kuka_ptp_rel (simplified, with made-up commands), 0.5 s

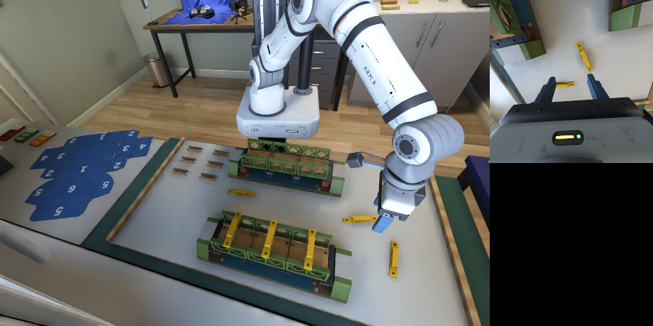R joints -30 41 78 0 61 133, 606 319 116, 0 0 -100, -97 23 0, 62. Torso joints 378. Camera 926 112 599, -67 -19 -72, -18 98 -10

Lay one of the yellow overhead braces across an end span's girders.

PTP_REL {A1 -1.23, A2 13.54, A3 -17.04, A4 0.01, A5 3.54, A6 3.42}
